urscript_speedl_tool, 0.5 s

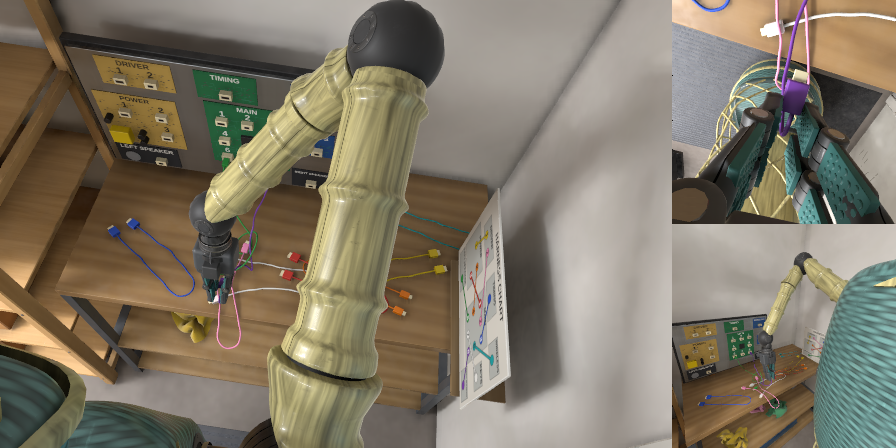R -173 1024 443, -4 97 -24, 99 1 -13, 15. Camera 1954, 7 85 52, 100 -8 0

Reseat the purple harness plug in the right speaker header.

speedl(in_tool([0.039, 0.229, -0.020, 0.00, 0.00, 0.00]), a=5)
rq_move(255)
